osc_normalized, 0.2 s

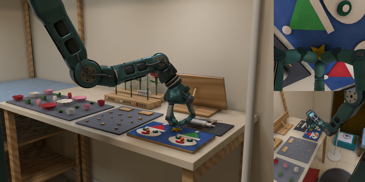R 519 -151 30, 0 -1 -100, -68 73 0, 7, tips 0 -13 136, 10 6 136, -10 6 136. Base. Camera -219 -875 387, 59 78 -21, 79 -61 -2

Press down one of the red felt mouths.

[0.001, 0.000, -0.057, 0.000, 0.000, 0.000, 0.89, 0.000, 0.001, 0.006, 0.008, 0.000, 0.007, -0.006, 0.008, 0.007, 0.000, 0.000, 0.000]
